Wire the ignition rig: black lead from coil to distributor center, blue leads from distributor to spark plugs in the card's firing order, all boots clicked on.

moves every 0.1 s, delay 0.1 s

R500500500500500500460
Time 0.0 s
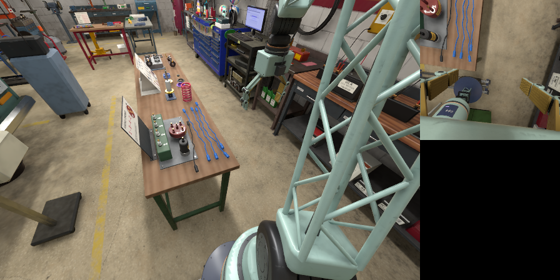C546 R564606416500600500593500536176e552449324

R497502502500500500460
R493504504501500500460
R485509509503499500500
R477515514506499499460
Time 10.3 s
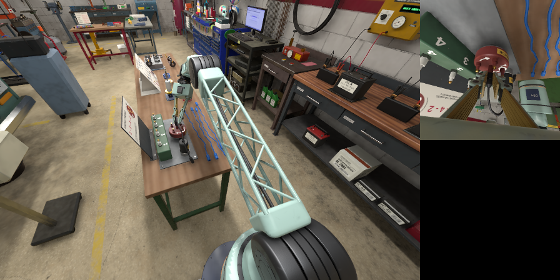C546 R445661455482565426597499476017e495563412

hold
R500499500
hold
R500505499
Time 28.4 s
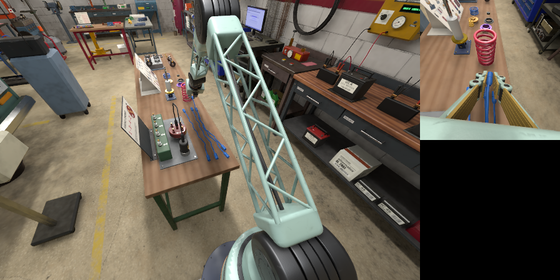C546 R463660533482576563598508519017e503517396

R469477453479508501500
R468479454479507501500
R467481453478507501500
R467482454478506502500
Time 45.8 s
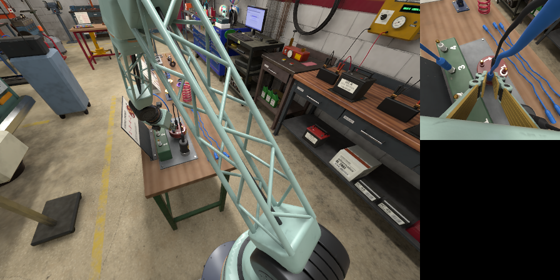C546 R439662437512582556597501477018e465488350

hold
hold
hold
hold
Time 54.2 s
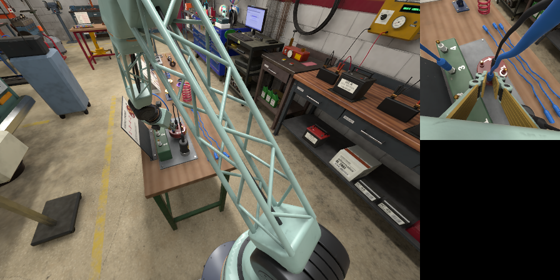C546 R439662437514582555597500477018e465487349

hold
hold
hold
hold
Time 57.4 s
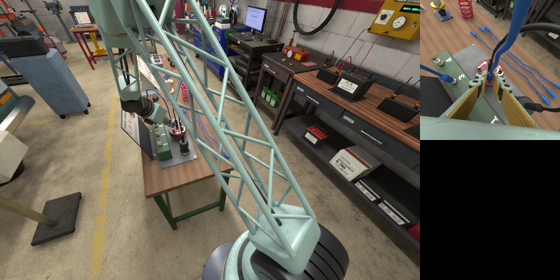C546 R438654438526583550588501453018e463487347

hold
hold
hold
hold
R500502500
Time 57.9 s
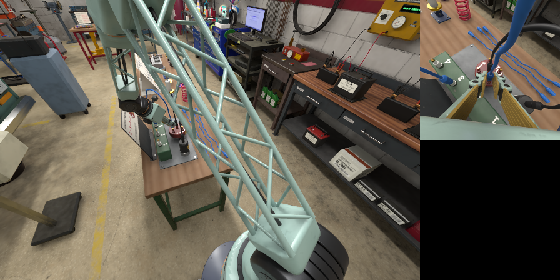C546 R439654437527582550587500452018e462488347

R500505499501499500500
R500506499
R499506499502500499500
R499508500
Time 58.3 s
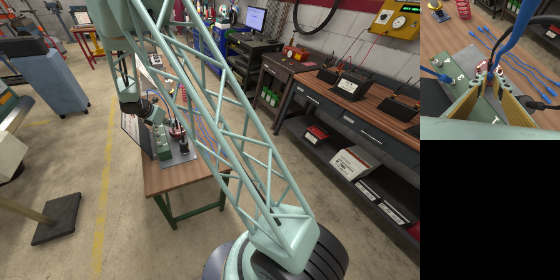C546 R439656437527582551588501452018e461488347

R499511500
R500512500
R500512500
R501512500
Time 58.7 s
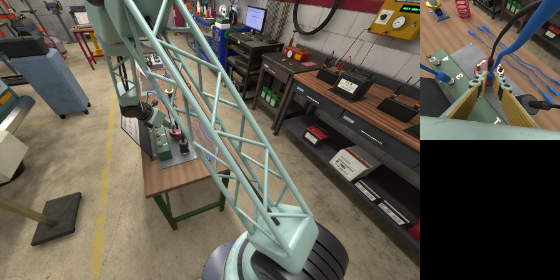C546 R438659437528581552588500452018e459491349

R500511500
R500514501
R500518501
R501518501
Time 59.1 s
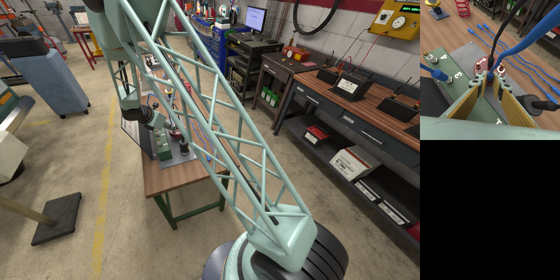C546 R438663437528580552588501452018e457494350

R501520501
R501515501
R500508501
R501503501
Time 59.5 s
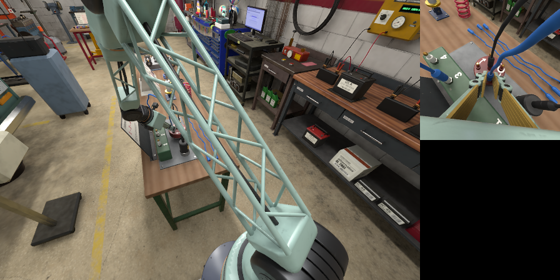C546 R438663437529580552587500451018e456494350

R501498500
R500497500
hold
hold
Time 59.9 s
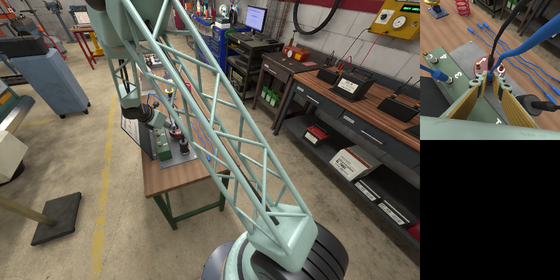C546 R438662437528582551588500452018e458493350

hold
hold
hold
hold
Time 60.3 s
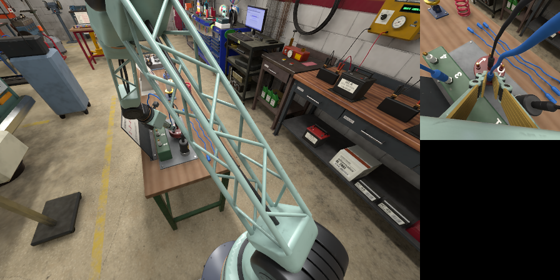C546 R438662437528581551588500452018e458493350

hold
R500498500
hold
hold
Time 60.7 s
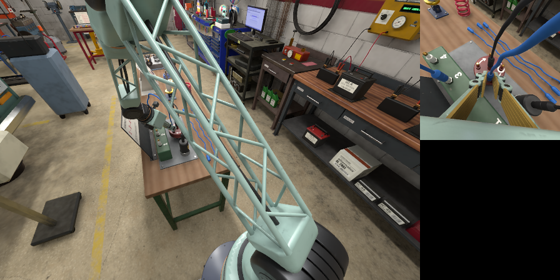C546 R438662437528582550587500451018e458493350

hold
hold
hold
hold
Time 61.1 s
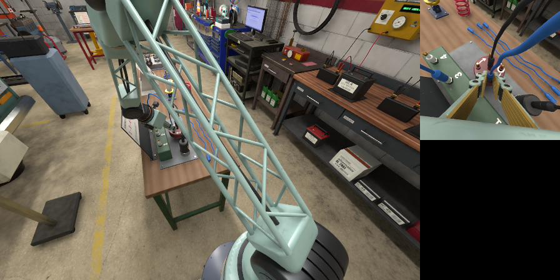C546 R438662437528581551588500452018e458493350

hold
hold
hold
hold
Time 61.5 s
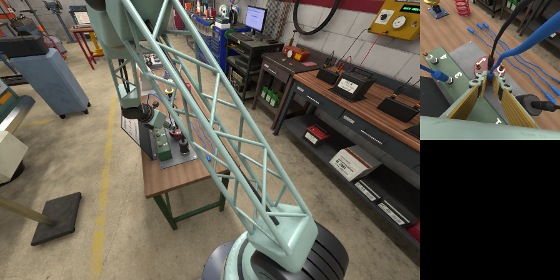C546 R438662437528581551588500452018e458493350

hold
hold
hold
hold
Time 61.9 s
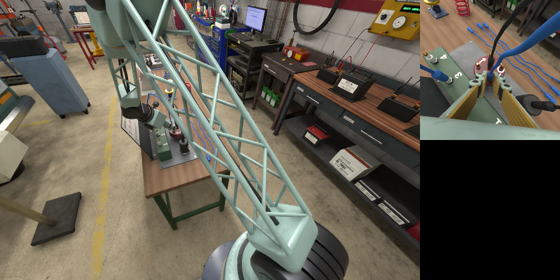C546 R438662437528581551588500452018e458493350

hold
hold
hold
hold
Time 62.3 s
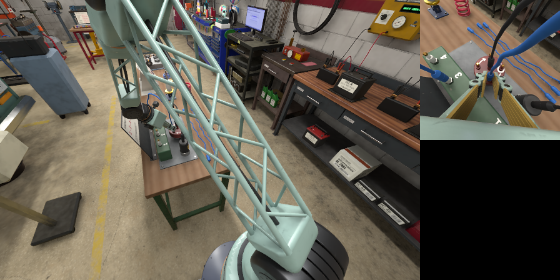C546 R438662437528581551588500452018e458493350

hold
hold
hold
hold
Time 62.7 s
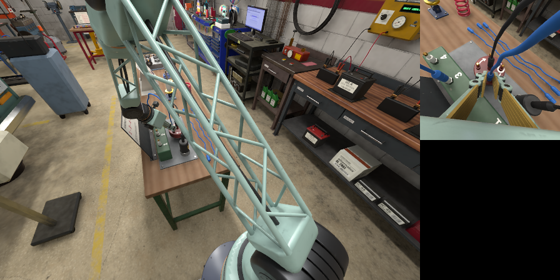C546 R438662437528582550587500451018e458493350

hold
hold
hold
hold
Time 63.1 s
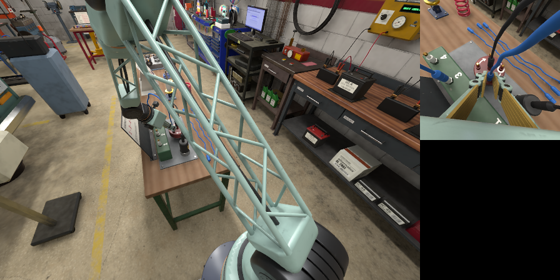C546 R438662437528581551588500452018e458493350

R500499500
R500495501499502500500
R500490502499506500500
R500485502501511500500
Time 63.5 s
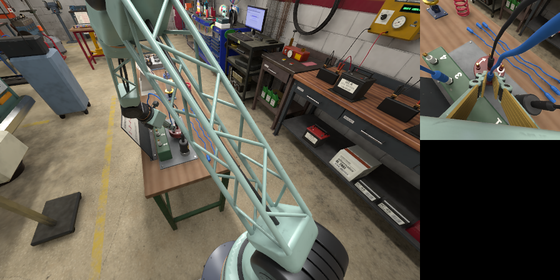C546 R438662437528582550587500451018e458493350

R499482501502515499500
R499487502501519499500
R499492502501520499500
R499494501501519499500
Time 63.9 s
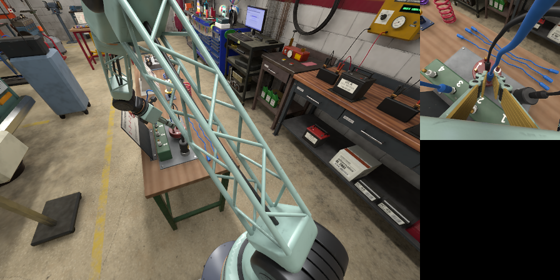C546 R438656438539582543573501432018e457493350

R499496501500516499500
R499498500500510500500
hold
hold
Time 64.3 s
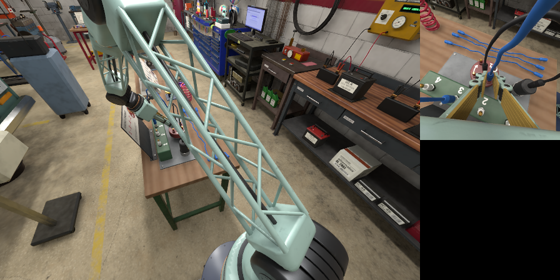C546 R438654438547581534559500419018e454498352

hold
R500502500
R500504500
R500506500
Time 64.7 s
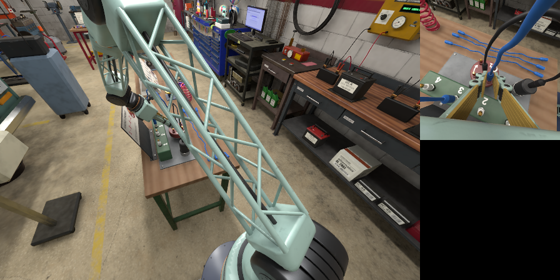C546 R438655438546581535559501419018e454498352

R500506500500500499500
R499508500
R499510500
R500511500
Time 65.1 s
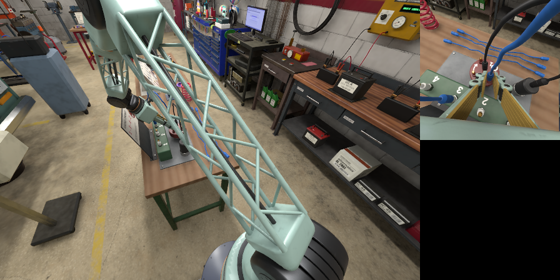C546 R437658438547581535559500419018e453500353

R500511500
R500511500
R501512501
R501515501
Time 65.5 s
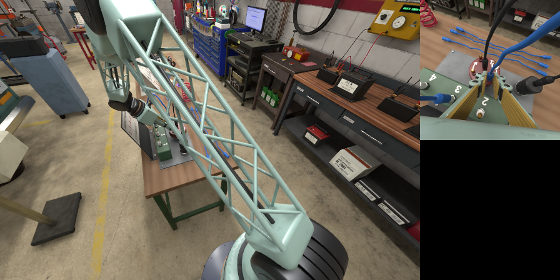C546 R437662438548581535559500419018e451503355

R501520501
R501522501
R501524501
R501520502
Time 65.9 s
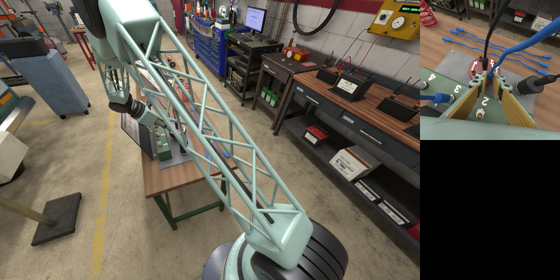C545 R437663439548580536559501419018e449505356

R501514501498500502507
R501508501
R501502501
R501501501
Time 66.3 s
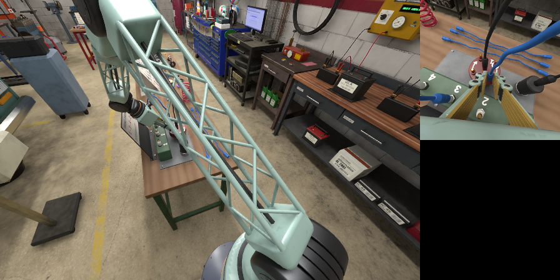C546 R437663438547581535559501419019e450504355

hold
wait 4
R500499500
R500497500
hold
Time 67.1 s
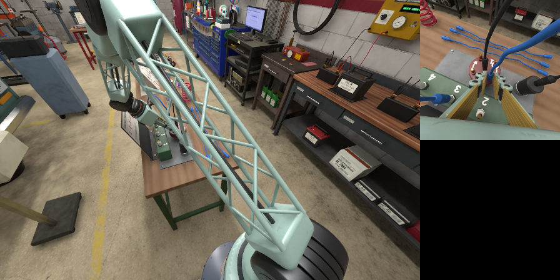C546 R438663438547581535559500419019e451503355

hold
R500497500500500499510
R500497500501500499508
hold
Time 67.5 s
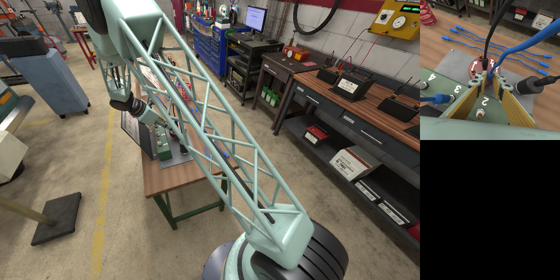C546 R438662438547581534559500419025e452503355

hold
R498498499
R496493497
R492484493499498501500
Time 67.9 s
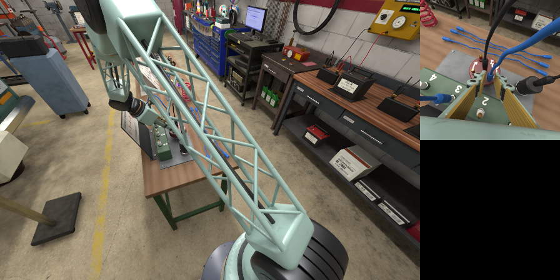C546 R437661438547581535559501419027e451503354

R489474489498496502500
R486462484497492505500
R485453480496488508500
R489448478495485510503
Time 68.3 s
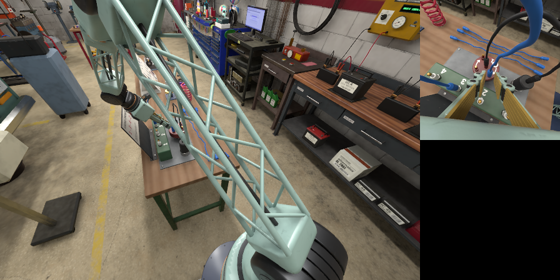C546 R432649433540584537566502425027e455494348

R495448478494484510500
R501448479495485510500
R507448481496486509500
R514447485498487509500
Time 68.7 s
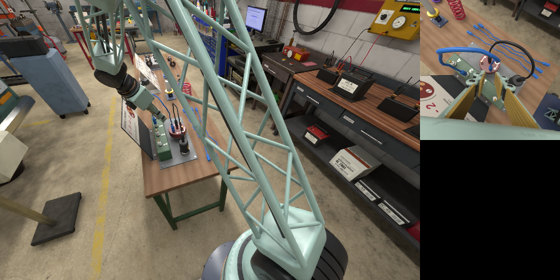C546 R431628424520590539580508441030e471472333

R521448494500488509500
R527450505501489510500
R531455519503491509500
R532468532503493508500
